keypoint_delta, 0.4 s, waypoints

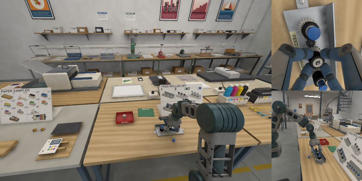R 270 653 570, 2 95 30, 73 -21 65, 27, tips 0 -23 157, 23 0 156, 0 23 157, -23 0 157. Base. Camera 702, 0 49 87, 100 0 0

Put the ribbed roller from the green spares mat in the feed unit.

R500506500495502496505499504t500497500i503500500m500503500r497500500
